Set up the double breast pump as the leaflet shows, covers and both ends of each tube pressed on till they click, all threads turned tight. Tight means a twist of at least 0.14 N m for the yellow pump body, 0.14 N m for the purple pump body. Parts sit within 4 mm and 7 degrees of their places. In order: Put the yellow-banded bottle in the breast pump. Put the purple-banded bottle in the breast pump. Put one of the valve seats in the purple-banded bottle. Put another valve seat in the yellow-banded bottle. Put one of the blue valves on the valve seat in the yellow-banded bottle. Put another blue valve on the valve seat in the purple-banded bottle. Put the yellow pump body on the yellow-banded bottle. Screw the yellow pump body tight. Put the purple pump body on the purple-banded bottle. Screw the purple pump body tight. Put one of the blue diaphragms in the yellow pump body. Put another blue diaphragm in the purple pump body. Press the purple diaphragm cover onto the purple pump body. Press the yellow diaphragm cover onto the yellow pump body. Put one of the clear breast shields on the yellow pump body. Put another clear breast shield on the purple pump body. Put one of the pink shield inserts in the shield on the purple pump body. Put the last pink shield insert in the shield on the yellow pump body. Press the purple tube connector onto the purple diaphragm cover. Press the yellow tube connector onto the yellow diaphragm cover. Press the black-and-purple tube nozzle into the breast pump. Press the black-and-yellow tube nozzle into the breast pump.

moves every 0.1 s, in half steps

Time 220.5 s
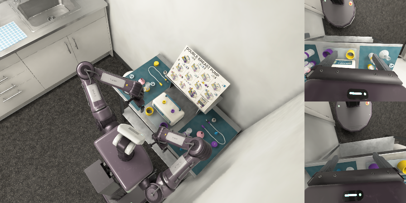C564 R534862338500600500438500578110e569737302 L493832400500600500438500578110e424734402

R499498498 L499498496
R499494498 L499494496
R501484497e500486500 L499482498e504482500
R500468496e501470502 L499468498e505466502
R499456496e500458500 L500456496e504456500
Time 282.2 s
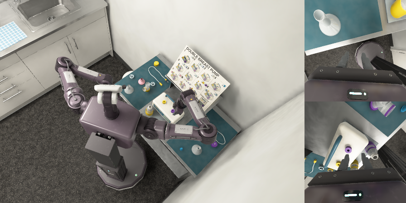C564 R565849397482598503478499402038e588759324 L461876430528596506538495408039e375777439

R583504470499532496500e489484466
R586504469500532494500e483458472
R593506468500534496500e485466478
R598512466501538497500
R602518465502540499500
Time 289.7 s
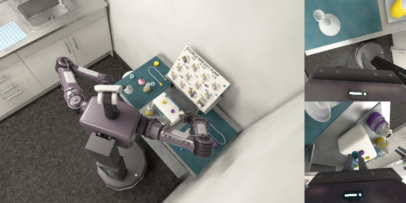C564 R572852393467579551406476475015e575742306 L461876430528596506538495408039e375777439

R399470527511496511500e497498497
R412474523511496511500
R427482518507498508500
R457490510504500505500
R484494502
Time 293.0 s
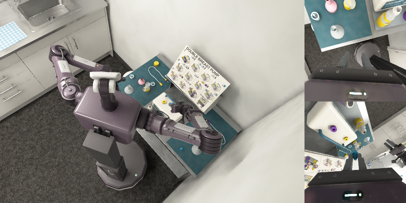C564 R552820399459572556409471472015e575715305 L461849430528596506538495408039e375750439

hold
B500500497
R497498499 B500501489
B501503477
B501504466
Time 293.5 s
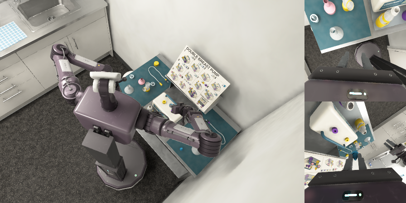C564 R554820396461572558408471475015e573715301 L464849430528596505535495406039e378750442

B501505456
B501506447
B502507439
B502508433
B502509429
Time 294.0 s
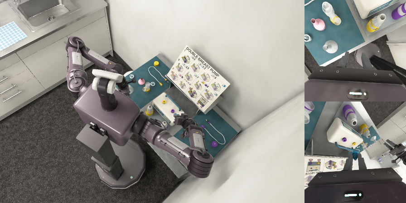C564 R561820376475572564405471495015e560715279 L480849429529596499514495401039e399750459

B502509426
B503509424
B503508424
B502508427
B502508431
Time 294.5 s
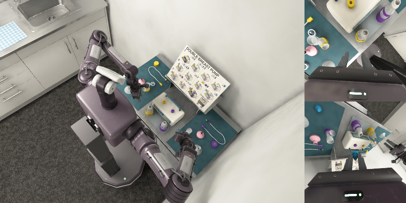C564 R563820348494572569407471523015e535715255 L501849422527596491485495401039e432750474

B502508436
B501507443
B501505451
B501504461
B501503471
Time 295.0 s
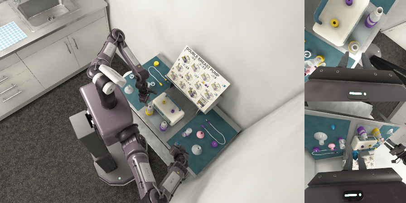C564 R560820328509572569414471541015e513715243 L514849412525596485465495406039e458750478

B500502482
hold
hold
hold
hold
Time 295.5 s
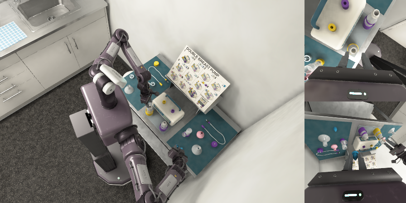C564 R559820325511572568415471544015e509715242 L516849411524596485462495408039e462750478

hold
R484480508506496500500 L500488496490494497500
R464464518513492499500 L501476491479490495500
R438478533521488498500 L501468487472488494500
R417502545528484500500 L504466483468484495505
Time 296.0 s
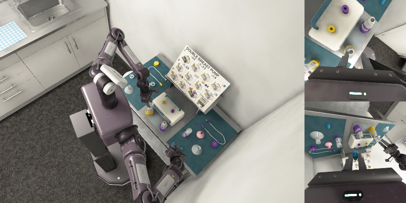C564 R552816328507565575413467536015e506713242 L517845409528592474468483407039e453750480

R410516550532482498500 L509466479466484496500
R413522547533484498500 L514466475466486496500
R416524543532484498500 L513466473467486498500
R416524543532484498500 L511466474465486499500
R415526546533484498500 L510466475465486499500
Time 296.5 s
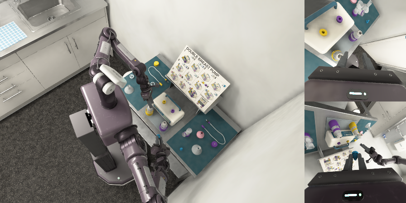C564 R528822342494539592409461511015e517728239 L521835402536579450480454413044e441752481

R417530545533486498500 L508466476464488501500
R424538547533486498500 L510466475464490501500
R436546551533486496500 L511466474464490501500
R466556550533488496500 L511468474463490504500
R500562545533488498500 L511468474464490506500
